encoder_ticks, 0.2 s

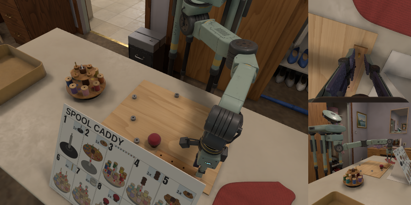R joints -56 98 91 54 83 95 75, 813 318 70, 0 0 -100, 96 28 0, 20. Torso joints 592. Base. Camera 1168 325 709, -60 -32 -73, -52 85 5
1414,3168,3079,2661,2987,3125,2903,20,592,0,0,2048

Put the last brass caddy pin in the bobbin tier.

1402,3156,3083,2682,2993,3106,2894,20,592,0,0,2048
